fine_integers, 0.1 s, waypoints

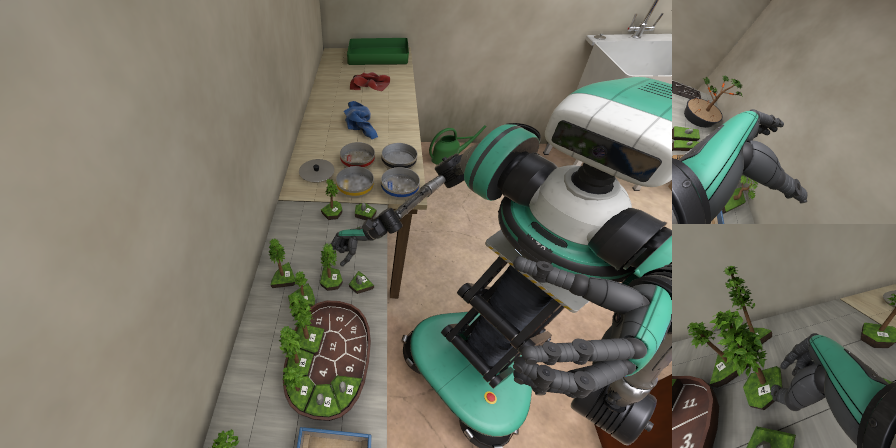R 421 -412 77, 64 19 -75, 27 -96 -1, 17, tips 15 25 124, 15 69 125, 6 44 74, -10 40 66, -21 39 60. L 524 130 682, 61 -79 -2, -79 -60 -13, 96, tips 15 12 123, 21 -106 124, 4 -106 125, -13 -107 122, -28 -104 102. Base. Camera 763 171 1001, -34 -58 -74, -83 56 -5
42115,-41231,7654,-28163,-3748,-10660,1678,1533,2471,12406,1474,6940,12541,637,4360,7408,-995,3986,6620,-2139,3870,5976,52352,13048,68156,16720,-9670,17463,9600,1507,1197,12309,2111,-10564,12424,399,-10618,12530,-1255,-10691,12154,-2813,-10438,10222,0,0,0

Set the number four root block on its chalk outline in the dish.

42075,-41274,7603,-28229,-3628,-10719,1639,1519,2463,12406,1461,6889,12532,630,4379,7433,-998,3991,6589,-2116,3866,5981,52458,13110,68110,16759,-9625,17456,9600,1504,1196,12310,2112,-10562,12425,399,-10616,12531,-1257,-10692,12153,-2814,-10436,10223,7,2,0
